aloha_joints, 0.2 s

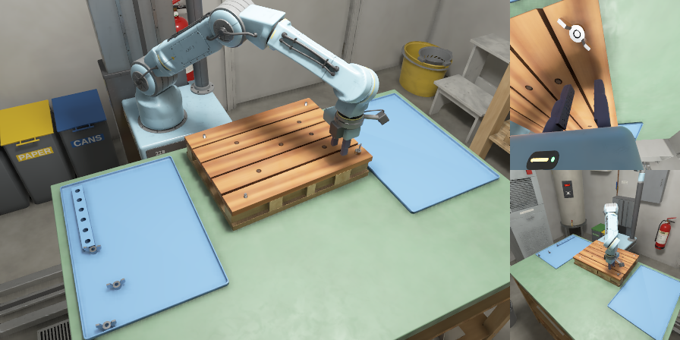R joints -31 47 6 64 -29 82 101, 592 355 119, 0 0 -100, 100 4 0, 32. Torso joints 487. Base. Camera 1234 -187 821, -66 30 -69, 41 91 0
[-0.534, 0.818, 0.111, 1.110, -0.502, 1.439, 1.759, 0.45, 0.487, 0.000, 0.000, 0.000]

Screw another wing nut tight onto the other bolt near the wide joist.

[-0.442, 0.734, 0.135, 1.281, -0.477, 1.334, 1.638, 0.45, 0.487, 0.000, 0.000, 0.000]
